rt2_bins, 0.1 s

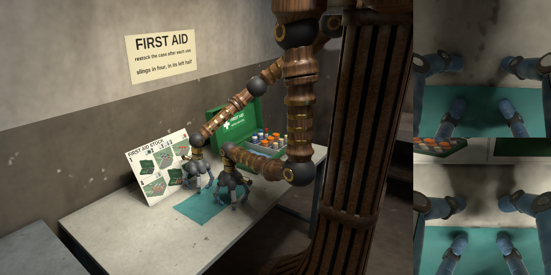R 615 111 820, 4 0 -100, -77 -64 -3, 69, tips 0 -44 179, 44 0 179, 0 45 179, -45 0 179. L 388 129 820, -4 0 -100, -65 76 3, 80, tips 0 50 179, 50 0 179, 1 -50 179, -50 1 179. Base. Camera -231 1122 1678, 56 -73 -40, -81 -59 -5

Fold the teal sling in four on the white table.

0 127 128 127 128 128 128 175 128 131 128 126 128 128 128 126 128 130 128 128 129 128 128 128 128 128 163 128 126 128 126 128 128 127 131 128 130 127 128 128 128 128
